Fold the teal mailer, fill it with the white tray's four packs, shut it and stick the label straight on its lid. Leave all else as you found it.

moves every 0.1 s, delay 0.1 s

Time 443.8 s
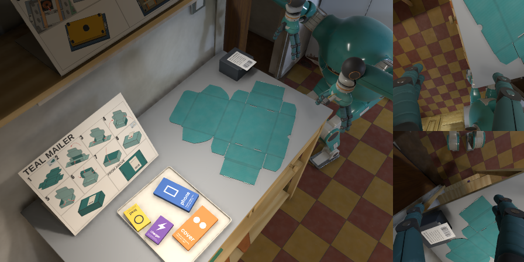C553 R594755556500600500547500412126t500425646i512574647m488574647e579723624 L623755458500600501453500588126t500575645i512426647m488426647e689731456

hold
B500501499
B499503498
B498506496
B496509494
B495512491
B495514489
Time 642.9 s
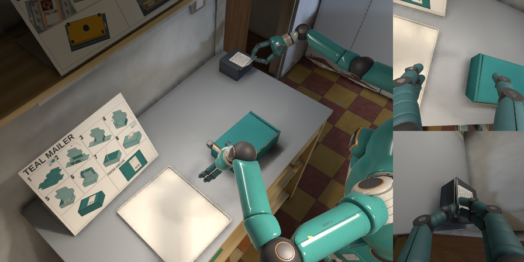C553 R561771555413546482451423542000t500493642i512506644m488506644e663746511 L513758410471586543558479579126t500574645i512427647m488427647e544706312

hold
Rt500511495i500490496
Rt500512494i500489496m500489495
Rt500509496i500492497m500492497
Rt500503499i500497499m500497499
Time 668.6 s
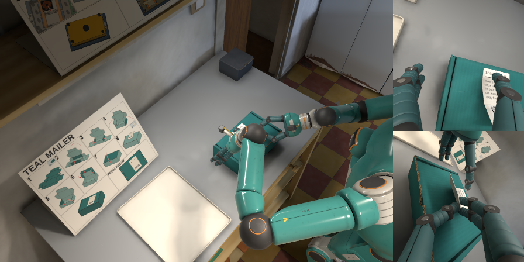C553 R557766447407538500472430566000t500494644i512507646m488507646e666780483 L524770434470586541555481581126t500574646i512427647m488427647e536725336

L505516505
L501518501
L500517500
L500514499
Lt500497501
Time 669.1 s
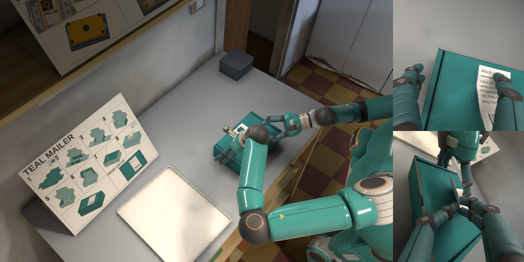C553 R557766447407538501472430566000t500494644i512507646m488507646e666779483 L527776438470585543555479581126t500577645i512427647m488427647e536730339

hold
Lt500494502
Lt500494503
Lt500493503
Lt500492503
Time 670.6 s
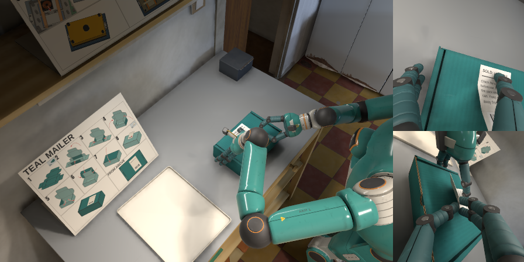C553 R557766447407538500472430566000t500494644i512507646m488507646e666780483 L527776438471584545555476580126t500577645i512427647m488427647e536730338

Rt500502499i500498499m500498499 Lt500485505
Rt500499500i500501500m500501500
Rt500498500i500502500m500502500 Lt500485505
Rt500496500i500504500m500504500
Rt500496500i500505500m500505500 Lt500485505
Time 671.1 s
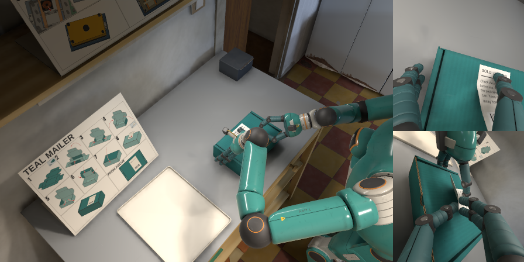C553 R557766446407538500472430566000t500492644i512508646m488508646e666780483 L527776438471584545555476580126t500576645i512427647m488427647e536730338

Rt500489500i500509500m500509500 Lt500484505
Rt500488501i500508501m500508501
Rt500488501
Rt500491501
Ri500502500m500502500 Lt500484504
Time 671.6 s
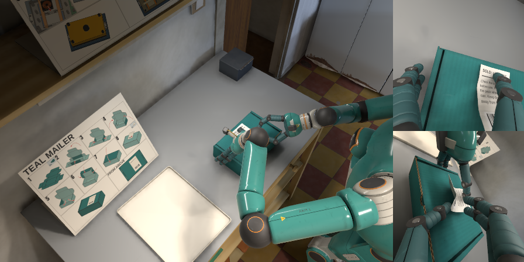C553 R557766446407538500472430566023t500478645i512518647m488518647e666780483 L527776438471584545555476580126t500575645i512427647m488427647e536730338

R499500501
R498499502t500500501 Lt500483505
R498498502t500502500 Lt500483505
R498498503t500503500
R498498503t500503499
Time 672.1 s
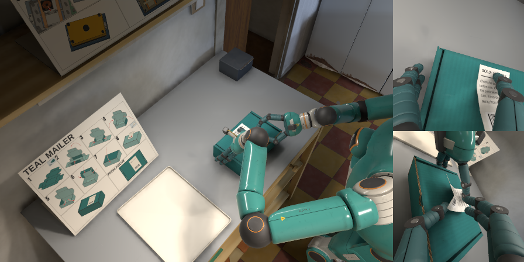C553 R557765447407538500472430566027t500475646i512519646m488519647e665779483 L527776438471584545555476580126t500575645i512427647m488427647e536730338

R498499503t500503500
R498499502t500503500 Lt500482506
R498499502t500503500
hold
Rt500502500 L498512497
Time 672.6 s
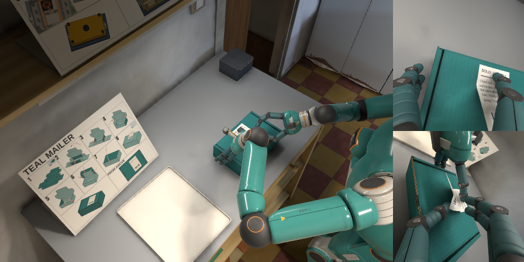C553 R557764448407538500472430566022t500480646i512519646m488519647e665779484 L527776438471584545555476580126t500575645i512427647m488427647e536730338

hold
hold
Lt500482505
hold
Rt500499500
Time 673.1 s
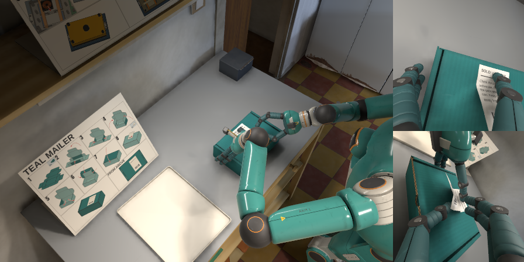C553 R557764448407538500472430566021t500481646i512519646m488519647e665779484 L527776438471584546555476580126t500574645i512427647m488427647e536730338

hold
hold
R503501501
R507501501
R510500502
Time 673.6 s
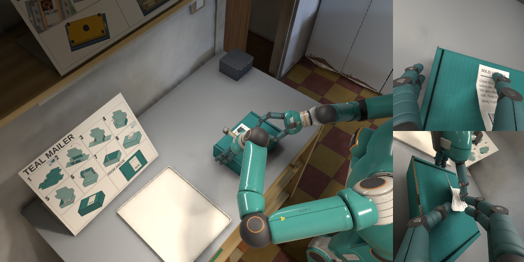C553 R558764448407538500472430566023t500479646i512519646m488519647e666779484 L527776438471584546555476580126t500574645i512427647m488427647e536730338

R512499501
R512499501
R512499500t500502498
R513499500
R513499500
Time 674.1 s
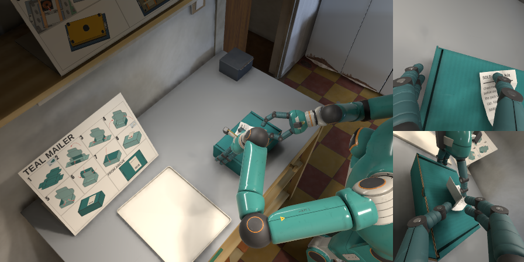C553 R563764449407537500472430566023t500480646i512519646m488519647e670780485 L527776438471584546556476580126t500575645i512427647m488427647e536730338

R506501501t500500501 Lt500481505
Rt500500501 L497512497
hold
hold
Lt500481506
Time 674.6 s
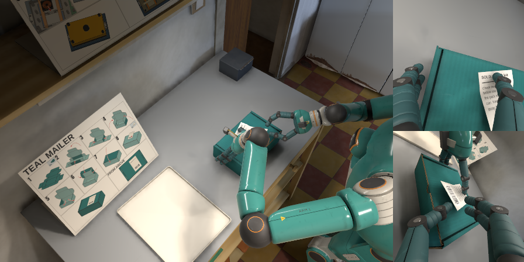C553 R566764449407538500472430566022t500480646i512519646m488519647e673781485 L527776438471584546555476580126t500575645i512427647m488427647e536730338

hold
hold
hold
R498501506496499495500t500497500i500502500m500502500 L497511497t500480505
R498500511492499491500t500496500i500504500m500504500 L497510497
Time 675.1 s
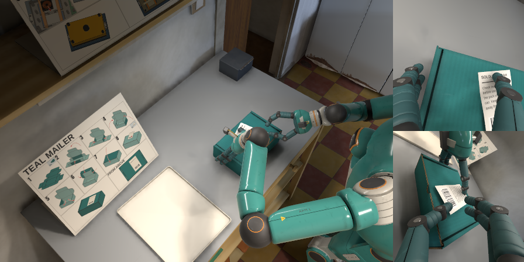C553 R566764449408539500471431567022t500480646i512519646m488519647e673781485 L528776438471584546555476580126t500574646i512427647m488427647e536730338

R498500512491499491500t500495500i500505500m500505500 L497509497
R498500512491499491500e494487514 L497508497
R499500512491498490500t500496500i500504500m500504500 L497508497t500482505
R498500512491498490500t500496500i500504500m500504500 L497507497
R497502511492499491500t500495500i500505500m500505500 Lt500483505
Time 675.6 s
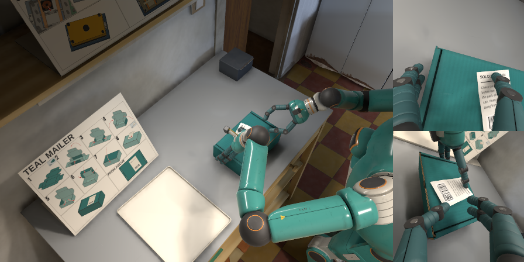C553 R566764455416554490458450576034t500474646i512525647m488525647e669774492 L528776438471585545555477580126t500573646i512427647m488427647e536730339

R496502511492499491500 Lt500484505
R495504510493499492500t500496500i500504500m500504500
R493506509494499493500t500497500i500504500m500504500 Lt500485504
R492507508494499494500t500497500
R491507507495499495500t500497500i500503500m500503500 Lt500486504
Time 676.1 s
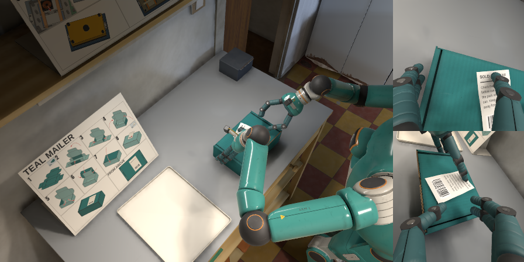C553 R564766460425564480451467580045t500468646i512531647m488531647e666770496 L528775438471585544555477580126t500572646i512427647m488427647e536730339

R491507506496499495500
R492506505496500495500 Lt500487504
R495504504497500497500
Lt500488504
Lt500488503
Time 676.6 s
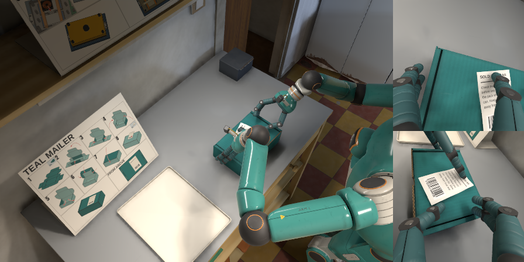C553 R560769463430567475448477582050t500466646i512533647m488533647e662768496 L528776438471585544555478580126t500573646i512427647m488427647e536730339

R499501500
Lt500489503
R499501498 L497507497
R498502495 L497505498
R498502494
R499501495
R499501495 Lt500489504
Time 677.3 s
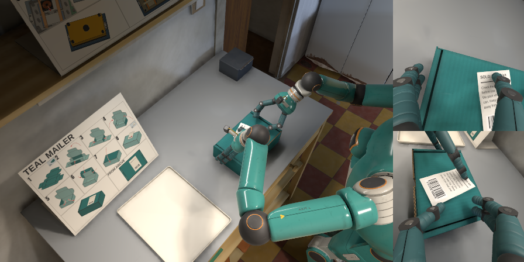C553 R560769461430567475448476582050t500466646i512533647m488533647e662768495 L528775438470585543555478580126t500573646i512427647m488427647e536730339

R499501494
R499501494 Lt500490504
R499501495 Lt500490503
R499501497
Lt500491503
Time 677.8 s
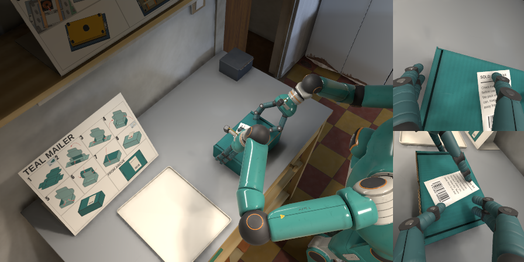C553 R560769458430567475448476582049t500467645i512533647m488533647e661768494 L528775438470585543555478580126t500573646i512427647m488427647e536730339

hold
hold
R497501499t500498500 L498505498t500491503
R495501498 L498504498
R495502498
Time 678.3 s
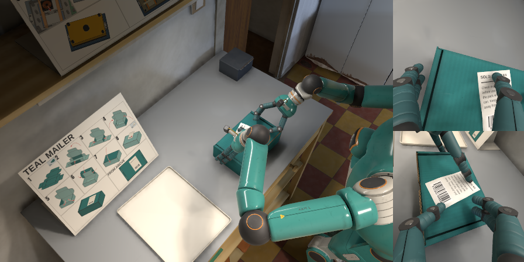C553 R560769458430567475448476582049t500466646i512533647m488533647e660769494 L528775438470585543555479581126t500574646i512427647m488427647e536730339

R496503498
R497505499 Lt500492503
R498506500
hold
hold
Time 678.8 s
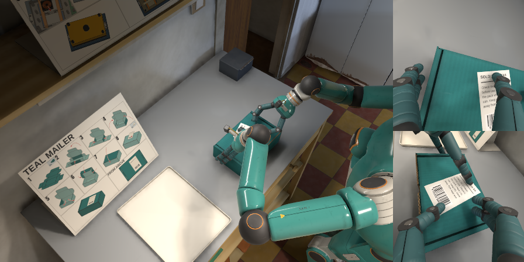C553 R558769457430567474447477582050t500466645i512533647m488533647e659769493 L528775438470585543555479581126t500574646i512427647m488427647e536730340

R498504501
R498503500 Lt500492502
R498502499
R498502497 Lt500493502
R498502496t500498501
R498502496
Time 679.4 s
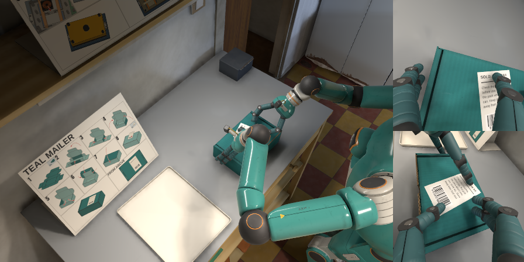C553 R558769456430567474448477582049t500467645i512533647m488533647e659768493 L528775438470585543555479581126t500574645i512427647m488427647e536730340

R499502496
R499502496t500497501
hold
Rt500496501
hold
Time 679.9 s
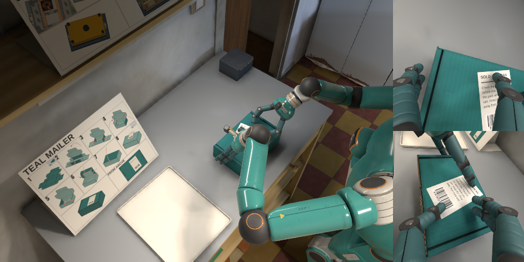C553 R558769455430567475448477582049t500467646i512533647m488533647e658769492 L528775438470585542555479581126t500574645i512427647m488427647e536730340

Lt500492503
Rt500496501
R501497500
R504492500t500495501
R507491504t500499500
R510495508t500502499
R511498509
R509498509
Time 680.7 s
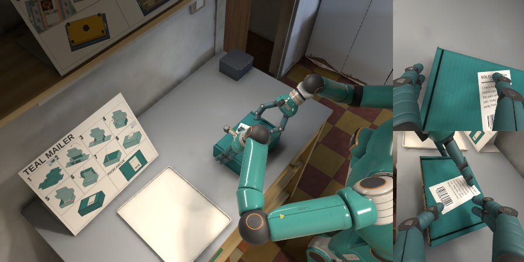C553 R561766456430567475448476582052t500464646i512533647m488533647e659768494 L527775438470585543555479581126t500574645i512427647m488427647e536730340

R505499505
hold
R500501500
hold
R500501500501499500500m500501500
R499499500503493500500
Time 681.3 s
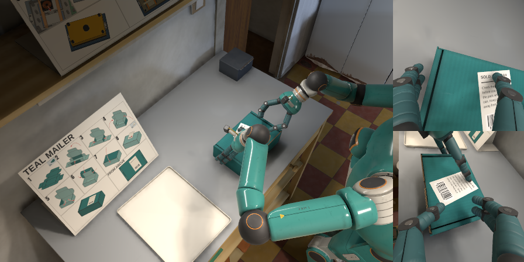C553 R564766459430567475448476582050t500466646i512533647m488533647e662768495 L528775438470585542555479581126t500574645i512427647m488427647e536730340

R499498499506486500500t500499500i500501500
R498497498508484500500m500501500
R498497498508483500500i500502500m500501500
R499497498507483500500
R499497498507483500500t500499500m500501500
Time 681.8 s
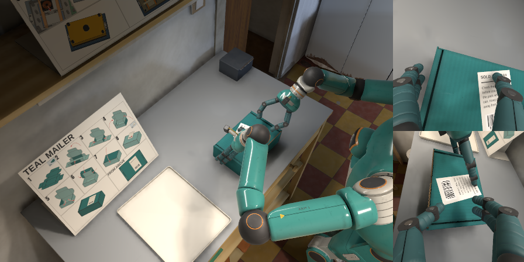C553 R563765458437570467431468564052t500465645i512534647m488534647e660762499 L527775438470585542555479581126t500574645i512427647m488427647e536730340

R499497498508484501500m500501500
R499497498508484501500t500498500i500501500m500502500
R499497498507483500500t500499500
R498497498507483500500t500499500i500502500
R498497498508484500500t500499500
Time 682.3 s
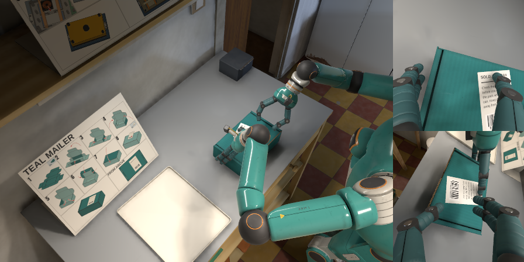C553 R563763456448575459415460534054t500464645i512535647m488535647e655755502 L528775438470585542555479581126t500574645i512427647m488427647e536730340

R499498497508484500500m500501500
R498498497507483500500t500499500 Lt500492503
R498498498507483500500t500499500i500501500m500502500
R498498498508484500500t500499500m500501500
R498499497508484500500t500499500i500501500m500501500
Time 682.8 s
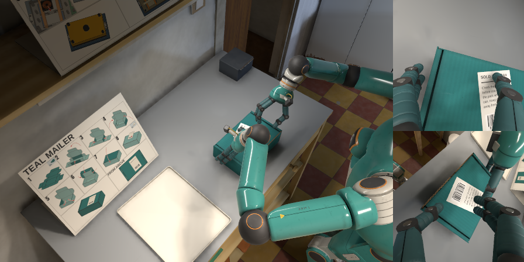C553 R563762455461581456410456499057t500463645i512536646m488536647e649748503 L527775438470585542555479581126t500574645i512427647m488427647e536730340

R498498496508483500500t500499500i500501500m500501500
R498499497508484500500t500499500
R498500497508484501500t500499500i500501500m500501500
R498500497507483501500t500499500i500502500m500501500
R498501496507483500500t500499500m500501500
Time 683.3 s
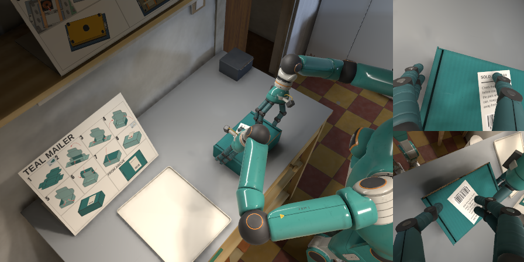C553 R563761453474587459416458465059t500461645i512537646m488537646e642741501 L527775438470585543555479581126t500574645i512427647m488427647e536730340

R498501496508484500500t500499500m500501500
R498502496508484500500m500501500
R497502496508484500500
R497503496508483500500
R497503496508483501500t500499500i500501500m500501500
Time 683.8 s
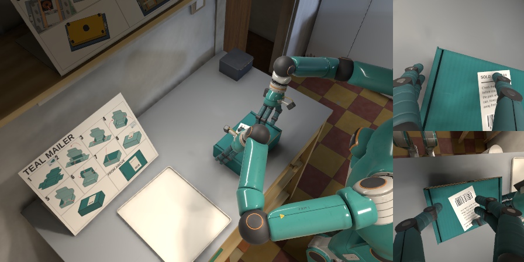C553 R562762451486593465433465435061t500461645i512539646m488538646e635734497 L528775438470585543555479581126t500574646i512427647m488427647e536730340

R497504495507484501500
R497503495508484500500m500501500
R498504496508484500500
R498504495507484500500t500499500i500501500m500501500
R497505495508484500500
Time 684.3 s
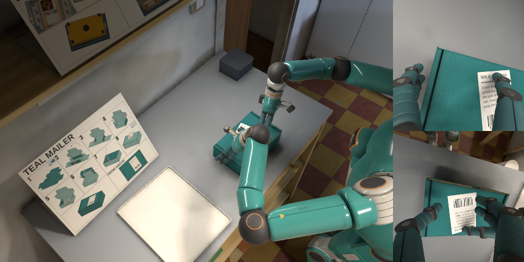C553 R561764449494597476458476413062t500460645i512539646m488539646e629730493 L527775438470585543555479581126t500574646i512427647m488427647e536730340

R497505495508484501500m500501500
R498507495507485501500 Lt500492503
R498509495506487500500
R498510496
R498509497501498500500
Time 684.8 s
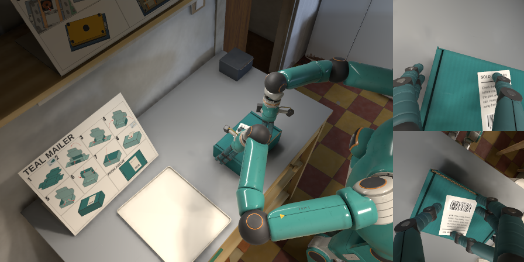C553 R560767446499599489485489402063t500459645i512540646m488540646e625727488 L528775438470585543555479581126t500574646i512427647m488427647e536730340

R499507499
hold
hold
hold
R499502499 L498505498
R499503499
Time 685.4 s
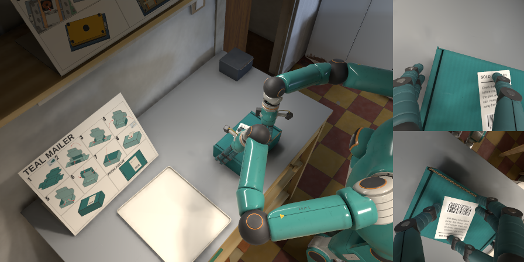C553 R560770445499599490487490401064t500459645i512540646m488540646e624728487 L527775438470585543555479581126t500574646i512427647m488427647e536730340

R499503499 L498506498t500493503
hold
hold
R499502498 L498505499
R498502497
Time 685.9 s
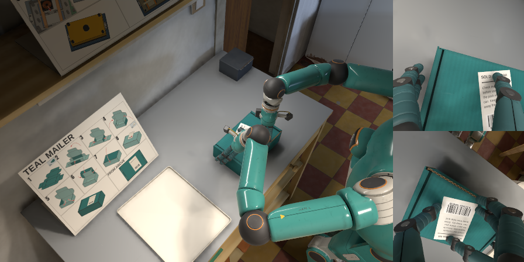C553 R560771445499599490487490401064t500459645i512540646m488540646e624728487 L527776438470585543555479581126t500575646i512427647m488427647e536730339

R498502496
R498502495
R498502495
R498502496 Lt500493502
R498502496
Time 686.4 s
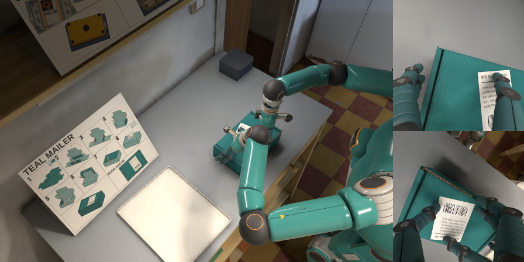C553 R559771443499600490487490401066t500457645i512540646m488540646e623728485 L527776438470585543555479581126t500575646i512427647m488427647e536730339

R498502495t500503500
R498502495
R498502495t500505500
Rt500506501
Rt500508501
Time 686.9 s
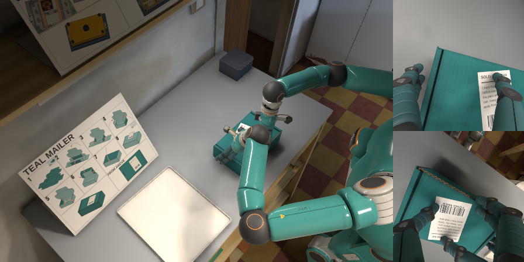C553 R559771442499600491486491401069t500454645i512540646m488540646e622728484 L527776438470585543555479581126t500575645i512427647m488427647e536730339

Rt500509500
Rt500510500
R498502497t500511500
R498501496t500512500
hold
R499500497t500511499
R499499497t500511499
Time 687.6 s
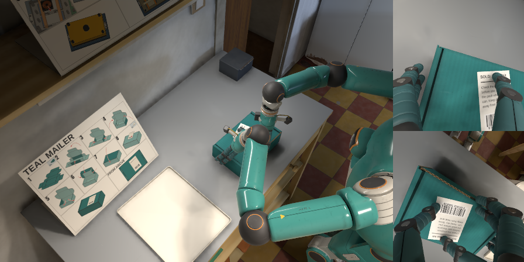C553 R559771441499600491486491401066t500456646i512540646m488540646e622728484 L527775438470585543555479581126t500574646i512427647m488427647e536730339

R499498497t500511499
Rt500510499
R499497498
hold
R498497497t500507498
